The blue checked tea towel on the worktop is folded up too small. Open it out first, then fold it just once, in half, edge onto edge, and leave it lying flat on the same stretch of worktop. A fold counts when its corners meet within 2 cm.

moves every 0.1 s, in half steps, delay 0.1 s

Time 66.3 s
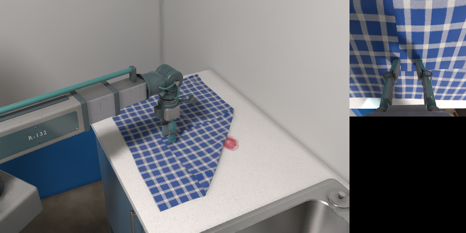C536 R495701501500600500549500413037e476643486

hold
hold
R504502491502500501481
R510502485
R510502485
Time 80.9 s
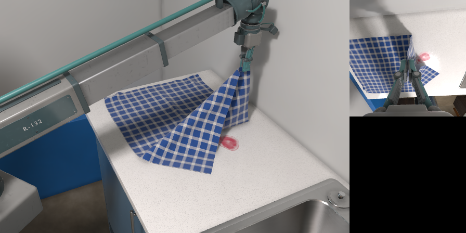C536 R559648533500600500543500410002e540597517

R444502620
R444510620
R445518618
R447526619
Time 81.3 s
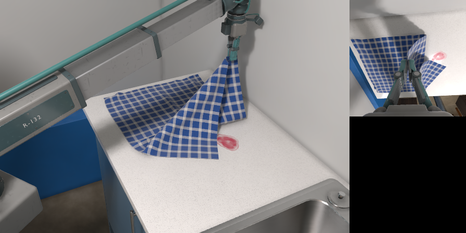C536 R550648553500600500543500410002e532596535

R448534617
R450544614
R449554611
R452562605
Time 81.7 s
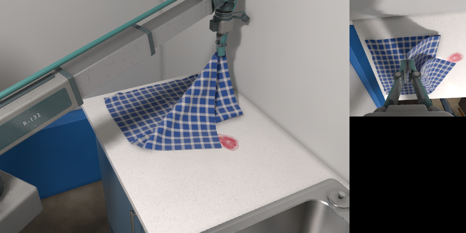C536 R541654571500600499543499410002e525600552

R453570602
R456576597
R459586591
R461588586
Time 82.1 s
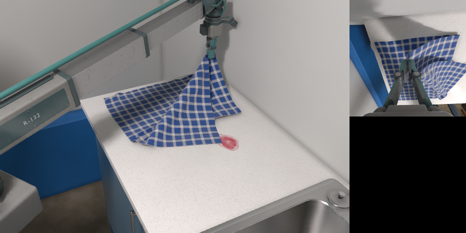C536 R534665588500600499543500410002e518610568

R465590579
R470586568
R475582555
R481568542
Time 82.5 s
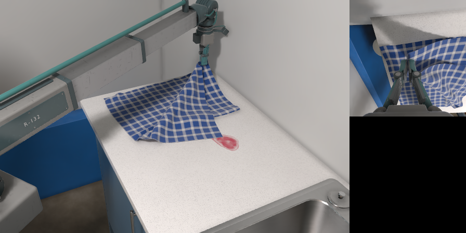C536 R528680600500600499543500410002e514623580

R486554529
R492534516
R496516507
hold
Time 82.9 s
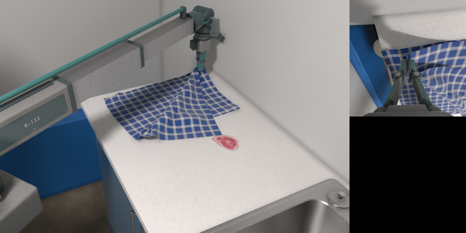C536 R526688605500600500543500410002e511632585

hold
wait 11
R493510510500496500500
R487522521500494500500
R479534532500490500500
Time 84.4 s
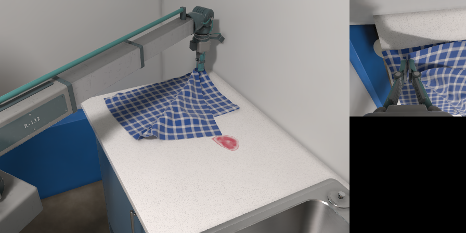C536 R526689606500600500544500410002e511632585

R476540539500488500500
R477540538500488500500
R480538530
R487534522500494500500
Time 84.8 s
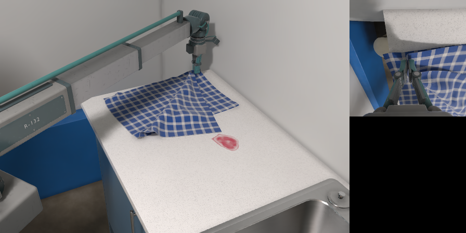C536 R522695612500600500549500413002e508638591

R489532517
R493522510
hold
hold
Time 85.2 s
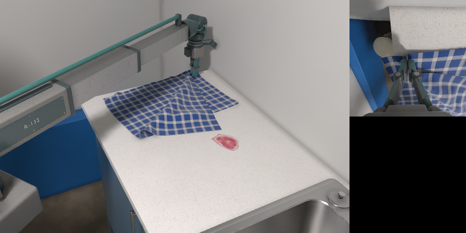C536 R520700614500600500551500414002e506642594

hold
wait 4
R501482498
R503462495
R503432490500498500500
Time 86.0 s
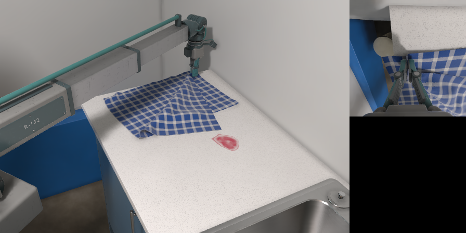C536 R520700614500600500551500414002e506642594

R505412485500496500500
R505396480
R507388477500496500500
R510388471500496500500
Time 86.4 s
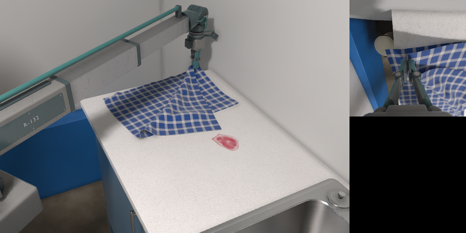C536 R521687612500600500552500414002e507631592

R513388464
R518392455
R521394450
R523400445
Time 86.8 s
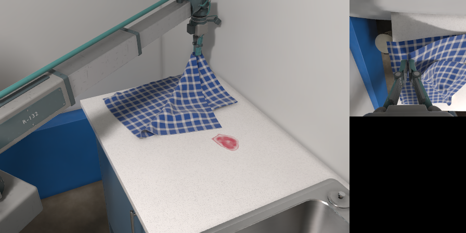C536 R523669607500600500553500415002e508615587

R524410443
R528418440
R531428439
R531432437
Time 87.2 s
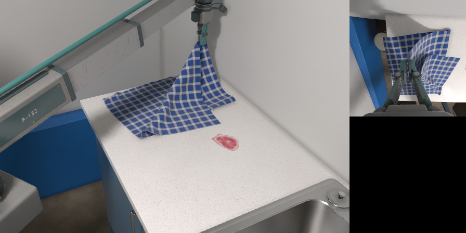C536 R527654598500600500553500415002e512601578

R528440440
R526450448
R521462459
R513478475
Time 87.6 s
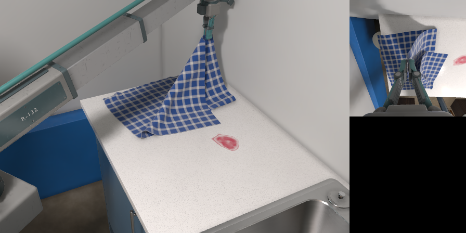C536 R532643588500600500553500415002e516592569

hold
hold
R501498498
hold
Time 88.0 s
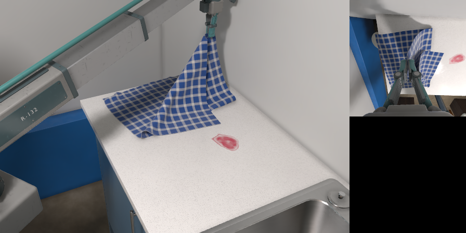C536 R533640585500600500553500415002e517589567

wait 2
R493512514500498500500
R486524529
R473542549500496500500
R467554562500496500500
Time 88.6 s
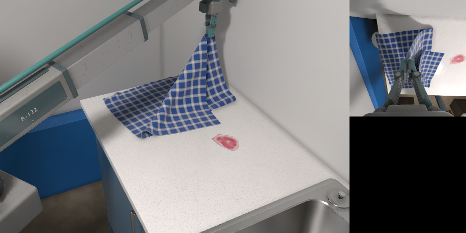C536 R532642586500600500554500416002e517590568

R463564569500494500500
R462570571
R466574568
R465580565
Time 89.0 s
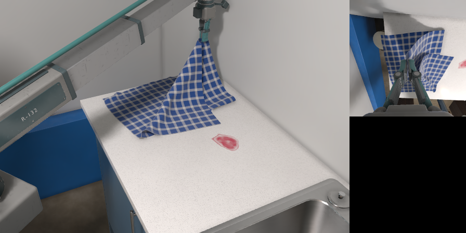C536 R527651596500600500556500417002e512599577

R468584560
R470586556
R472586551
R477584546
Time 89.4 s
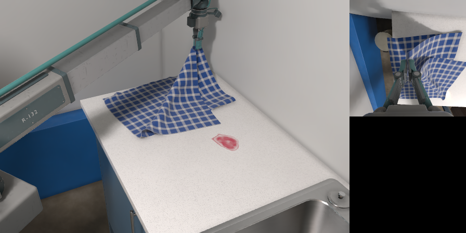C536 R522664607500600500556500417002e507611587

R480582539
R483578534
R485578530
R487576527
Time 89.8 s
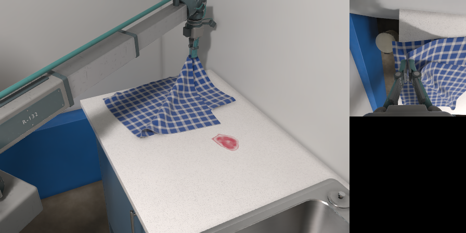C536 R518678614500600500556500417002e504623593

R489570521
R491562518
R494552513
R495548511
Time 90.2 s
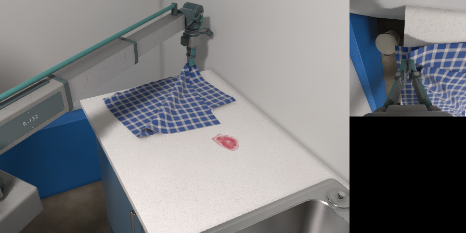C536 R516690617500600500556500417002e502633597

R496546509
R496540509
R497528505
hold
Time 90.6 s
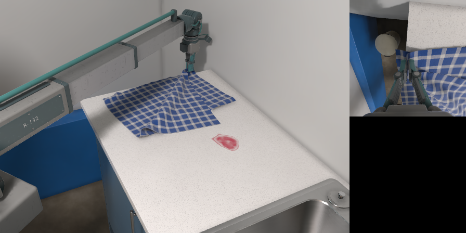C536 R515697619500600500556500417002e502640598

hold
hold
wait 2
R498504499
R499508497
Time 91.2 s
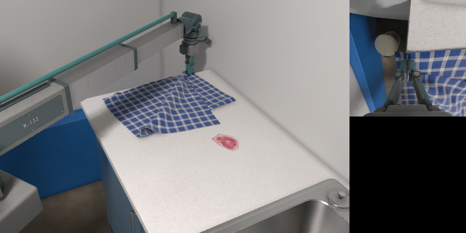C536 R515699619500600500556500417002e502642599

hold
hold
hold
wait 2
R500498500500500500533
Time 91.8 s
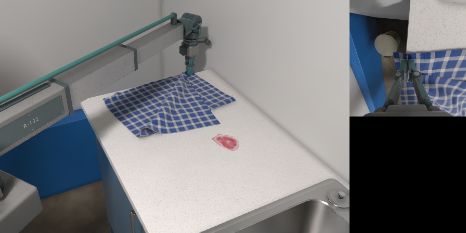C536 R515700619500600500556500417002e502643598

hold
R500496500
R500494500
R500488500
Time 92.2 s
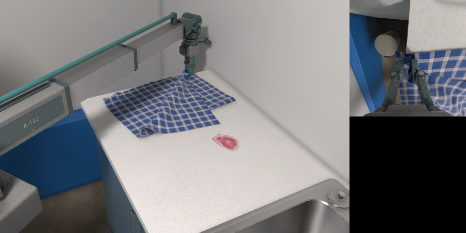C536 R515700619500600500556500417023e502643598

R500478500
R500458500
R501438494
R500426469
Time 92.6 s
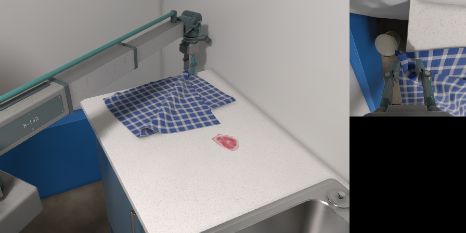C536 R515697619500600500556500417036e502640598

R500426437
R500440406
R503458387500502500500
R502476376
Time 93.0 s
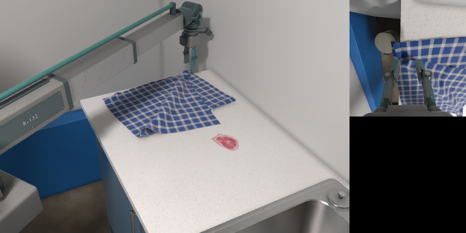C536 R515685611500600500556500417036e501630591

R502488371
R501496369500502500500
R503500369
R501508373500502500500
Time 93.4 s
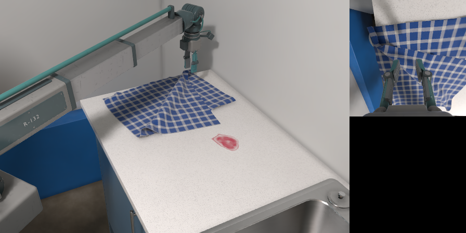C536 R516682591500600500555500417036e501627571

R503516378
R502524394498502499500
R503530410
R500528433
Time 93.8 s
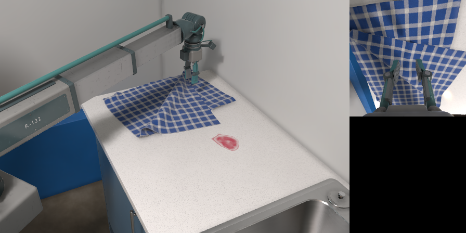C536 R516684571500600501554500416036e500629552

R500524451500502500500
R499514470
hold
R500502496
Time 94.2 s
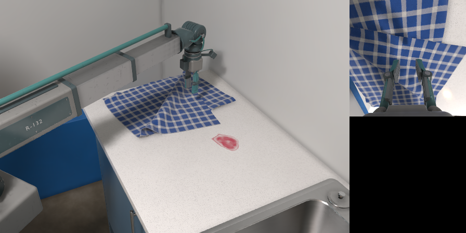C536 R516688561500600500554500416036e499632543

hold
hold
R501514494499500502540
R503530486500500500540
R505544480500500500540
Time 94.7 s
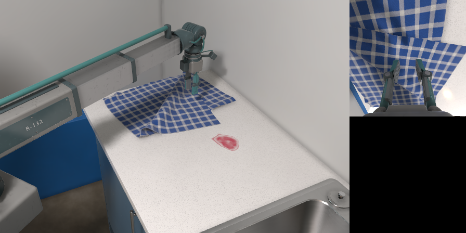C536 R516689561500600500553500415036e499633542

R505550476500500500540
R505550478500500500540
R505546482500500500531
R504542488
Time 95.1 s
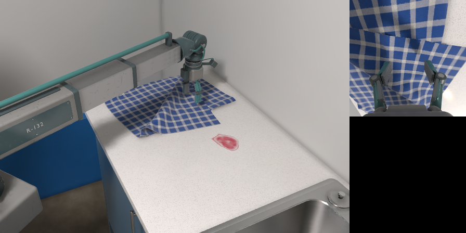C536 R517696557500600500553500415079e500639539

R501538494
R501536498
R500532500
R500524500
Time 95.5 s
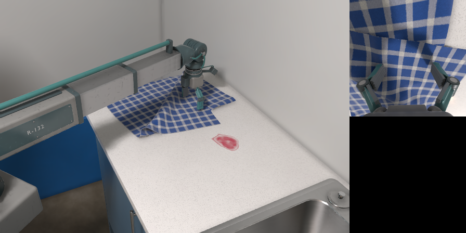C536 R517703556500600500553500415096e500645538

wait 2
R500504500
hold
R501504494
R506504479500504500500
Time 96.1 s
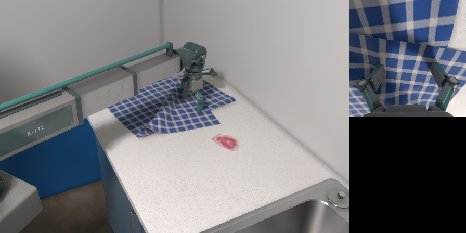C536 R517705556500600500553500415096e500647538

R512504459500508500500
R517504444500510500500
R517504435499512502500
R519504431499512502500
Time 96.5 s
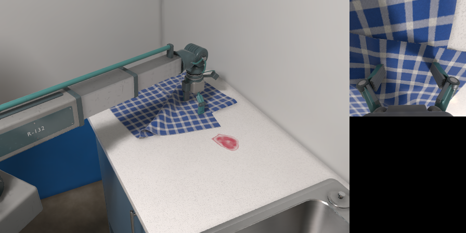C536 R518705551500600500551500414096e501647533

R520504429499514502500
R520504429498514499500
R519504431498512499500
R517502439498510499500
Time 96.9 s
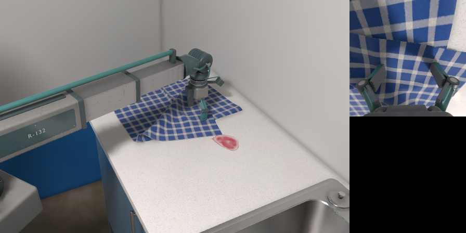C536 R522705540500600500544501410096e503647523

R513504451500508500500
R509504469
hold
hold
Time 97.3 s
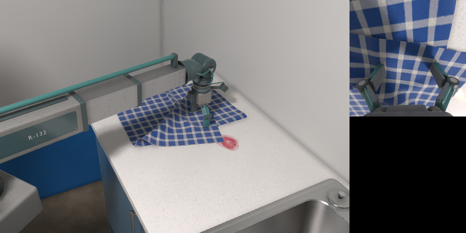C536 R524705532500600501540501408096e505647515

hold
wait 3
R501486498
R501466498
R502444496
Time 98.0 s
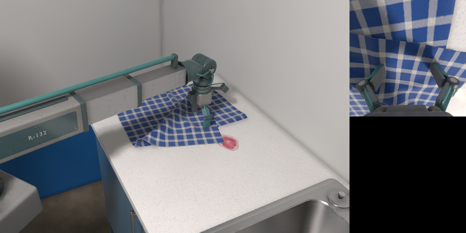C536 R524705531500600501540501408096e505647515

R504432493498496499500
R506440487500484500500
R512458481500472500500
R514476476500462500500
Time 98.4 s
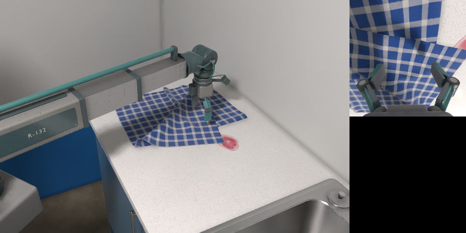C536 R525695530500600500542500409096e505639514

R517488471500456500500
R518494469500454500500
R519496467500452500500
R519496467500452500500
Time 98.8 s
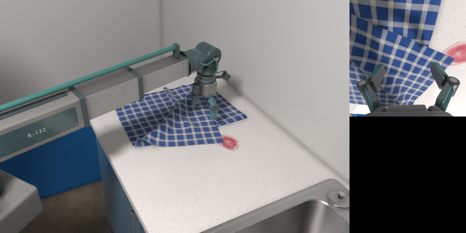C536 R527692526500600500561500421096e508636510

R520496465498454499500
R520496465498454499500
R519496467500454500500
R519496467500454500500
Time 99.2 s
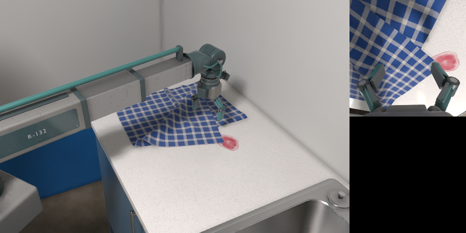C536 R530692521500600500580500440096e510635506

R519496467500454500500
R519496467500454500500
R519496467500452500500
R519496467500452500500
